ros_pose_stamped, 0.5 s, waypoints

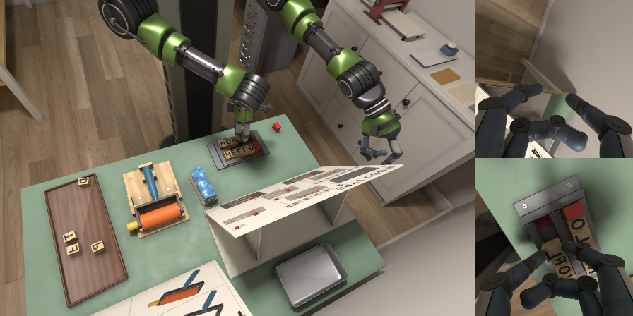R 297 11 53, 10 -1 -100, 95 -31 9, 0, tips 0 -19 145, 12 18 147, -12 -22 98. L 570 301 146, 48 9 -87, 82 30 48, 8, tips 0 24 146, 12 -23 147, -12 21 97. Base. Camera 726 -272 719, -44 30 -85, 40 91 12
right_pose: {position: {x: 0.2972, y: 0.0109, z: 0.0535}, orientation: {x: 0.809, y: 0.586, z: 0.037, w: 0.031}}
right_gripper: {position: 0.0005}
right_thumb: {thumb_x: 0.0000, thumb_y: -0.0194, thumb_z: 0.1454}
right_index: {index_x: 0.0115, index_y: 0.0180, index_z: 0.1466}
right_middle: {middle_x: -0.0115, middle_y: -0.0216, middle_z: 0.0976}
left_pose: {position: {x: 0.5700, y: 0.3013, z: 0.1457}, orientation: {x: 0.564, y: 0.786, z: 0.182, w: 0.174}}
left_gripper: {position: 0.0079}
left_thumb: {thumb_x: 0.0000, thumb_y: 0.0244, thumb_z: 0.1458}
left_index: {index_x: 0.0115, index_y: -0.0225, index_z: 0.1467}
left_middle: {middle_x: -0.0115, middle_y: 0.0214, middle_z: 0.0973}
base: {forward: 0.0000, left: 0.0000, turn_left: 0.000}

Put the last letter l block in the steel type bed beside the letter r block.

right_pose: {position: {x: 0.2973, y: 0.0098, z: 0.0484}, orientation: {x: 0.809, y: 0.585, z: 0.036, w: 0.027}}
right_thumb: {thumb_x: 0.0000, thumb_y: -0.0155, thumb_z: 0.1442}
right_index: {index_x: 0.0115, index_y: 0.0104, index_z: 0.1442}
right_middle: {middle_x: -0.0115, middle_y: -0.0215, middle_z: 0.0979}
left_pose: {position: {x: 0.5700, y: 0.3010, z: 0.1458}, orientation: {x: 0.564, y: 0.786, z: 0.182, w: 0.174}}
left_gripper: {position: 0.0080}
left_thumb: {thumb_x: 0.0000, thumb_y: 0.0247, thumb_z: 0.1459}
left_index: {index_x: 0.0115, index_y: -0.0223, index_z: 0.1465}
left_middle: {middle_x: -0.0115, middle_y: 0.0213, middle_z: 0.0973}
base: {forward: 0.0000, left: -0.0001, turn_left: 0.000}
